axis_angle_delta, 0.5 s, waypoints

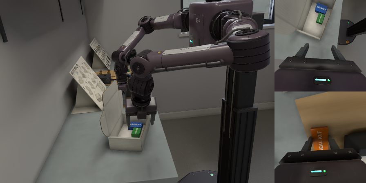R 483 -304 886, 0 0 -100, -17 -98 0, 53. L 456 243 1030, 2 -41 -91, -100 6 -5, 80. Base. Camera 542 1005 1476, -10 -92 -38, -99 14 -8

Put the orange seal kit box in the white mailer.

right position: 0.0 0.0 2.8; gripper: 4.1
left position: 0.0 0.0 0.0
base: 0.0 0.0 0.0
